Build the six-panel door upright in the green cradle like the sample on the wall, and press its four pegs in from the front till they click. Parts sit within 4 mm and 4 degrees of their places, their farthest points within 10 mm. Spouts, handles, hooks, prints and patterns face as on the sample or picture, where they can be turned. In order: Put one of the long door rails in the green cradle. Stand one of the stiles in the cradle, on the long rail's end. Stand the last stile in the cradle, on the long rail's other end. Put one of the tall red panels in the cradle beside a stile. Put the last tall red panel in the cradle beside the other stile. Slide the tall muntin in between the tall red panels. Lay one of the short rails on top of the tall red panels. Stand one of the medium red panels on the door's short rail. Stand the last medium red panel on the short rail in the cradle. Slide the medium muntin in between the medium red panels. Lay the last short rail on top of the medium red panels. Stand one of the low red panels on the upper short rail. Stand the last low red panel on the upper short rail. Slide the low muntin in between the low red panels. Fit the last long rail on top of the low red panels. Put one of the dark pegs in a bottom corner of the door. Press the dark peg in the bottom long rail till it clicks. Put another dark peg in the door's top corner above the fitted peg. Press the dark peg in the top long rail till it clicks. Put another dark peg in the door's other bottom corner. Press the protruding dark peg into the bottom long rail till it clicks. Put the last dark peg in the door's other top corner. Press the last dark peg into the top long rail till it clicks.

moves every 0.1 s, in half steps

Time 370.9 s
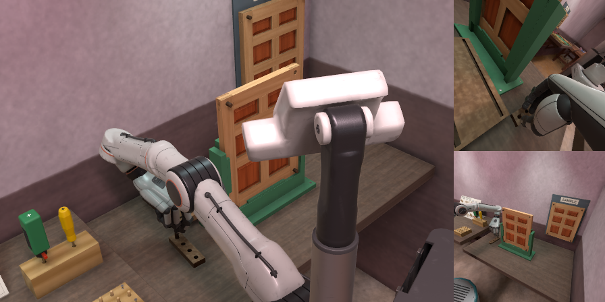C534 R444764553500600500591500459014t521549677i534584678m509584678r486557594l470556584e470673480

hold
hold
R502514499
R500528500500502500500
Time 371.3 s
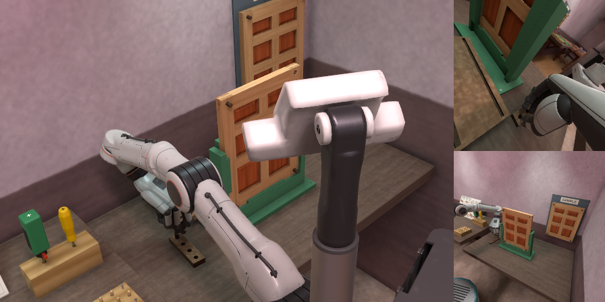C534 R445766553500600500591500459014t521549677i534584678m509584678r486557594l470556584e470674480

R500532500
R502524499
R501510497500500500500
hold
